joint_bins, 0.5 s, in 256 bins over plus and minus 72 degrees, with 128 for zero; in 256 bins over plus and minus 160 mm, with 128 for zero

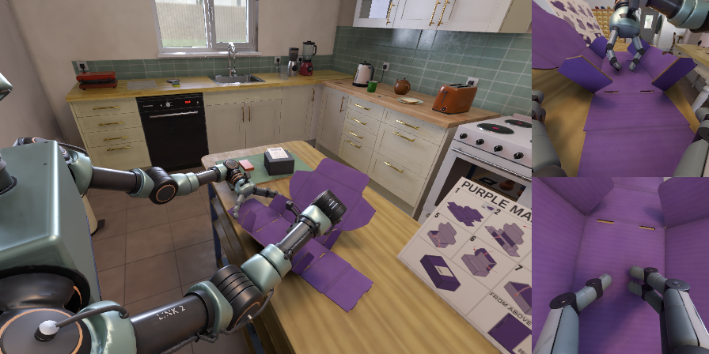R joints 48 -14 58 24 -103 -1, 618 7 872, -5 53 -85, 96 27 11, 23, tips 0 -21 145, 12 21 147, -12 17 145. L joints 47 16 34 85 -99 -11, 624 174 877, 3 -97 -24, -100 -3 -2, 126, tips 0 102 126, 12 -100 130, -12 -102 129. Torso joints 644. Base. Camera 193 -442 1473, 50 69 -52, 82 -58 3

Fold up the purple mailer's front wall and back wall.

128 128 128 128 128 128 81 128 127 128 128 128 128 128 131 129 129 119 126 121 135 125 255 128 128 128 128 128 128 128 128 128 128 128 128 128
